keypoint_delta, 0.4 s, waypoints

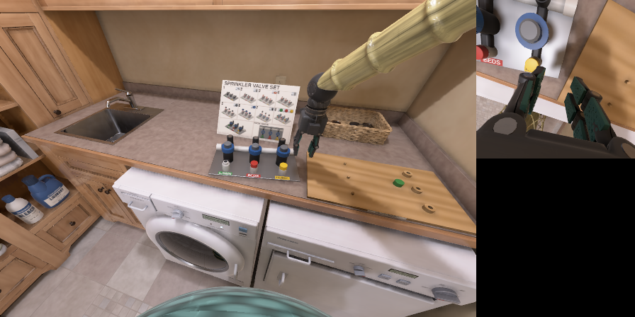R 252 406 535, -1 100 -1, 98 1 -18, 45. Base. Camera 558, 0 65 76, 100 0 0

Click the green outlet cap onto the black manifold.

R649515479502500504500499496
